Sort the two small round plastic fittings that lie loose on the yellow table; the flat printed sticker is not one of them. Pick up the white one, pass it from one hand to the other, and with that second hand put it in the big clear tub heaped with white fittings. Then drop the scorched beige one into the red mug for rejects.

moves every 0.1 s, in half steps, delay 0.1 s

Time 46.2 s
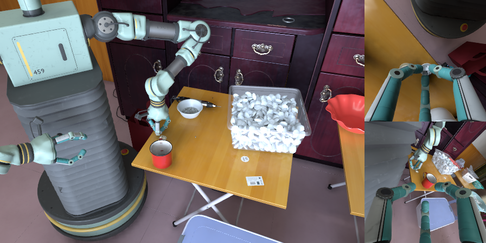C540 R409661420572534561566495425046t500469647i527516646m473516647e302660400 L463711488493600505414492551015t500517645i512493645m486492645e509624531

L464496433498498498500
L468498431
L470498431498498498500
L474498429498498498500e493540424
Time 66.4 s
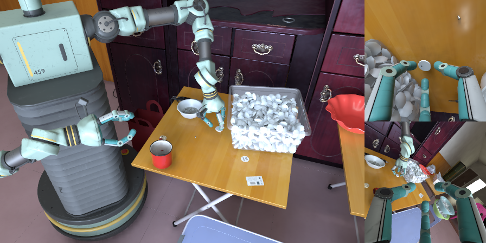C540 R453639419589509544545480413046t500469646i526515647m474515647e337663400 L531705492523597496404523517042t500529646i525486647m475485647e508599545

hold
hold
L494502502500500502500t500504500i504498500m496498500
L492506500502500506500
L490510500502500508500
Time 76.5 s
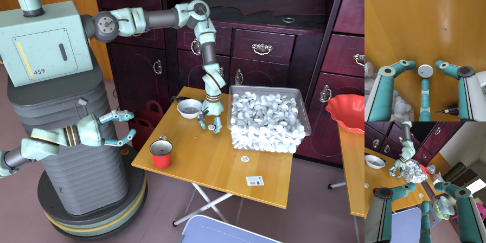C540 R453639419589509544545480413046t500469646i526515647m474515647e337663400 L525711495500600500400500506046t500532647i527485646m473485647e509602543

Lt500494500i496502500m504502500
L498496500500502500500
L498496498t500494500i496502500m504502500
Lt500494500i496502500m504503500
Lt500494500i496502500m504503500
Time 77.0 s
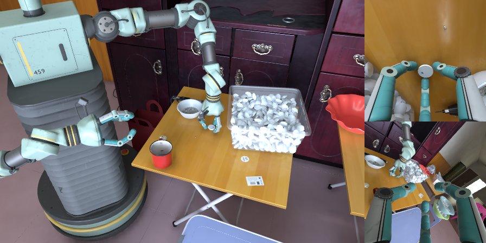C540 R453639419589509544545480413046t500469646i526515647m474515647e337663400 L525711495499600500400500506036t500525647i523487646m477487647e509603543

Lt500494500i496502500m504503500
Lt500497500i496502500m502501500
Lt500497498i496502498m504502498
Lt500494497i492505496m509505496
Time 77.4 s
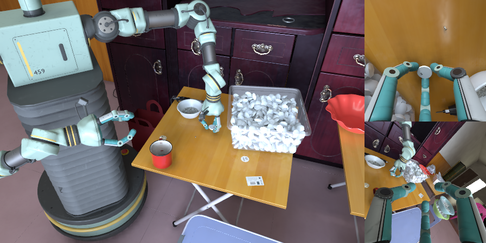C540 R453639419589509544545480413046t500469646i526515647m474515647e337663400 L525711495499600500400500506029t500520647i520488647m479488647e509603543

Lt500492496i489506495m512506495
Li491505496
hold
hold
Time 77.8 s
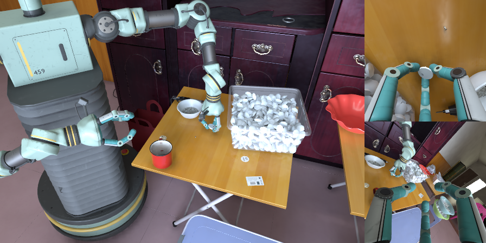C540 R453639419589509544545480413046t500469646i526515647m474515647e337663400 L525711495499600500400499506024t500518646i518490646m482490646e509603543

L496480502500500496500m509505496
L494462502498500492500
L492436502498500488500
L490420502499498484500
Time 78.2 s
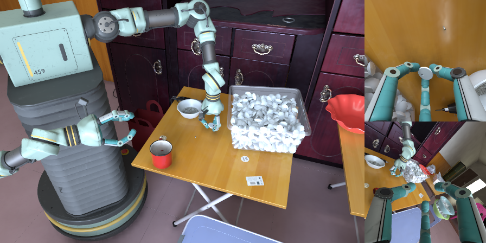C540 R453639419589509544545480413046t500469646i526515647m474515647e337663400 L524708495502600499400502506015t500514644i514492644m486492644e508599545

L492400502497498480500t500499500i497501499m503501499e481438535
L494384502497496476500e475432541
L498372502495498474500t500498500i497502499e469432543
L500372502495496472500i496502499m504502499e464434545
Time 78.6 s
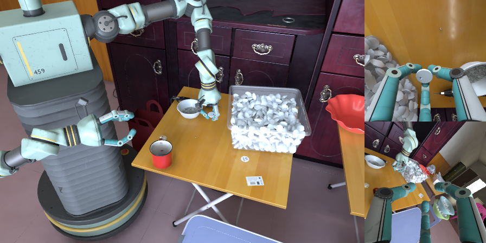C540 R453639419589509544545480413046t500469646i526515647m474515647e337663400 L524691495514599498401514505016t500515645i514492644m486492644e504587551

L518378499495496470500t500496499i495503498m505502498
L538390493495496470500m506503498
L570412490495496476500t500495498i494504497m507503497
L596438487495496482500i493504497
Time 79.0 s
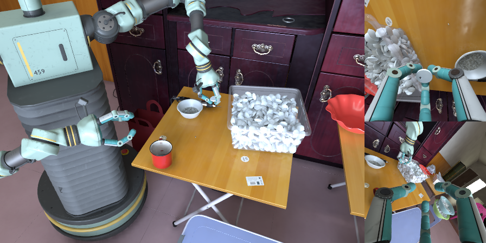C540 R453639419589509544545480413046t500469646i526515647m474515647e337663400 L528671494531595495405531502015t500514645i514492645m486492645e499578557

L617462486496496488500
L623478482496496490500
L623500482496496492500
L619522484496496492500
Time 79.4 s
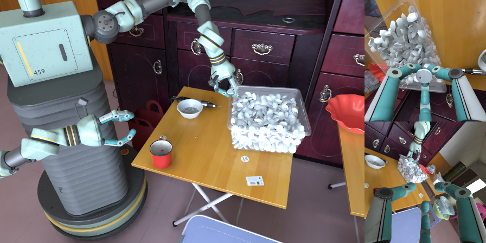C540 R453639419589509544545480413046t500469646i526515647m474515647e337663400 L548664492538592494408538499012t500513644i513493644m487493644e501581554

L608546488498498492500t500497499i495502498m505503498
L596560489i497501499
L578566491498498494500t500502504i503498505m496498505
L562562492m496498505
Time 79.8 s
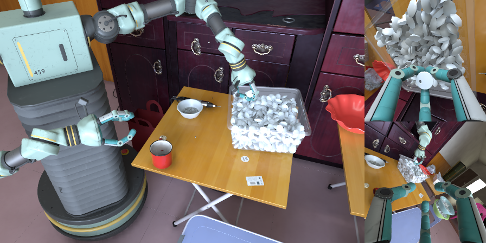C540 R453639419589509544545480413046t500469646i526515647m474515647e337663400 L567672489541591494409541497001t500509643i507496642m493496642e507593546

L544550493t500500503i502499504m498499504
L530536497t500496501i497502501m503502501
L514520498t500495500i496503500m505503500
Lt500495500i495503500m505503500
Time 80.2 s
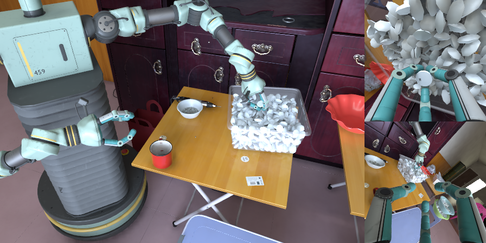C540 R453639419589509544545480413046t500469646i526515647m474515647e337663400 L575681488542590493409542496004t500508647i509495647m491495647e509600542

L498500500t500498499i498501499m502501499
Lt500494497i493504496m506504496
Lt500490495i489506493m511507493
Lt500489495i488507493m512507493
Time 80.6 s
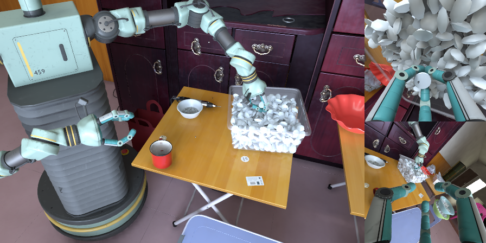C540 R453639419589509544545480413046t500469646i526515647m474515647e337663400 L575682488542590493409542496000t500506647i507496647m493496647e509600542

L498500502t500499497i496503496m504503496
L498502502t500515500i511494500m489494500
L498504502t500522500i521488500m479489500
L498504500t500523501i521488501m479488501
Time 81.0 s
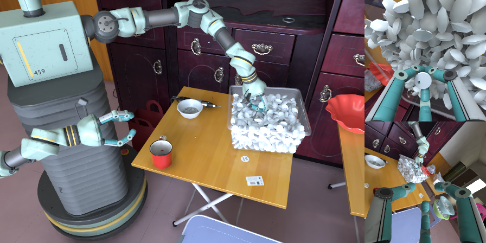C540 R453639419589509544545480413046t500469646i526515647m474515647e337663400 L575683488542590493409542496009t500514646i511494646m490494646e509600542

L498504500t500515500
L498504500
Lt500504500
L498500502
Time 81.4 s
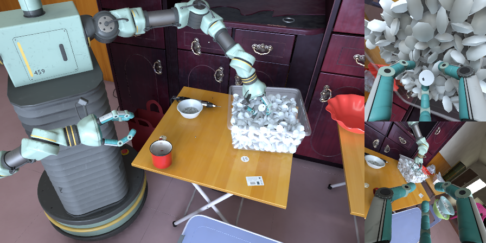C540 R453639419589509544545480413046t500469646i526515647m474515647e337663400 L575684488542590493409542496049t500533647i528484647m472484647e509601541

L498498502
L498498502502502500500t500499500
Lt500499500
hold
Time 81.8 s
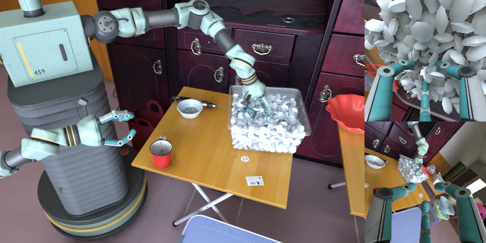C540 R453639419589509544545480413046t500469646i526515647m474515647e337663400 L575684488542590493409542496050t500534647i528484647m471484647e509601541

hold
hold
hold
hold
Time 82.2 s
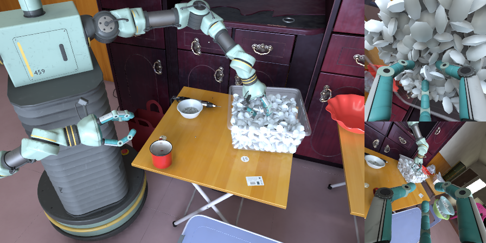C540 R453639419589509544545480413046t500469646i526515647m474515647e337663400 L575684488542590494409542497050t500533647i528483647m471484647e509602541

hold
hold
hold
hold
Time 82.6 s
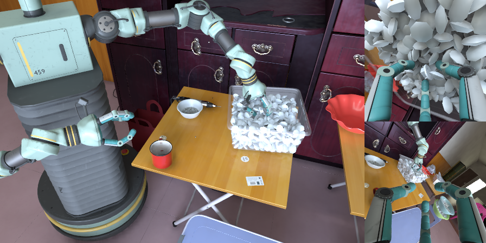C540 R453639419589509544545480413046t500469646i526515647m474515647e337663400 L575684488542590494409542497050t500533647i528483647m471484647e509602541

hold
hold
hold
hold
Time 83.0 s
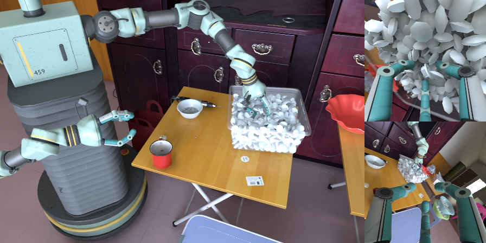C540 R453639419589509544545480413046t500469646i526515647m474515647e337663400 L575684488542590494409542497050t500533647i528483647m471484647e509602541

hold
hold
hold
hold
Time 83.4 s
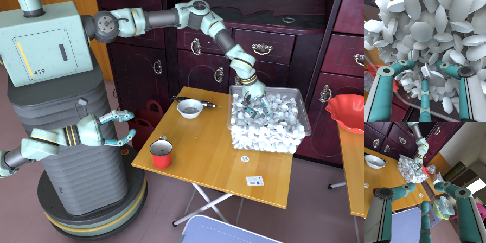C540 R453639419589509544545480413046t500469646i526515647m474515647e337663400 L575684488542590494409542497050t500533647i528483647m471484647e509602541

hold
hold
hold
hold
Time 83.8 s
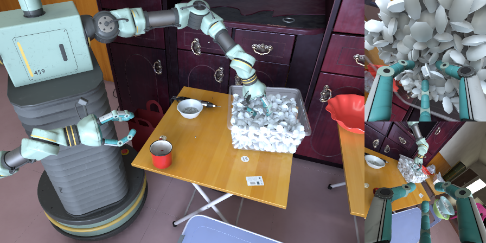C540 R453639419589509544545480413046t500469646i526515647m474515647e337663400 L575684488542590494409542497050t500533647i528483647m471484647e509602541

hold
hold
hold
hold
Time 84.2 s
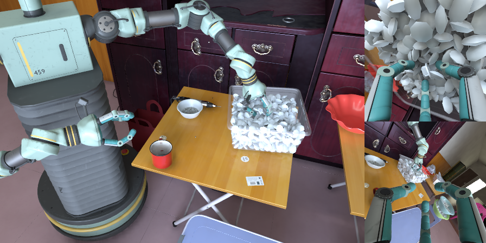C540 R453639419589509544545480413046t500469646i526515647m474515647e337663400 L575684488542590494409542497050t500533647i528483647m471484647e509602541

hold
hold
hold
hold
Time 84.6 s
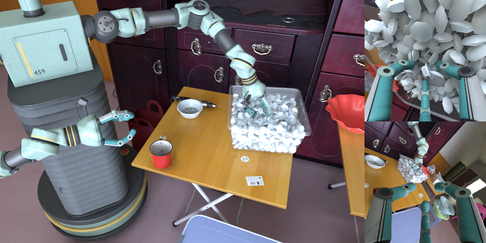C540 R453639419589509544545480413046t500469646i526515647m474515647e337663400 L575684488542590494409542497050t500533647i528483647m471484647e509602541

hold
hold
hold
hold
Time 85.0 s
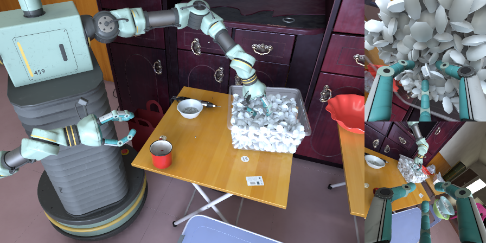C540 R453639419589509544545480413046t500469646i526515647m474515647e337663400 L575684488542590494409542497050t500533647i528483647m471484647e509602541

hold
hold
hold
hold
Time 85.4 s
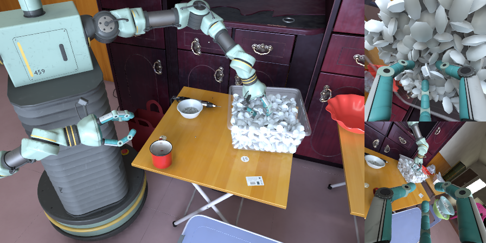C540 R453639419589509544545480413046t500469646i526515647m474515647e337663400 L575684488542590494409542497050t500533647i528483647m471484647e509602541

hold
hold
hold
hold
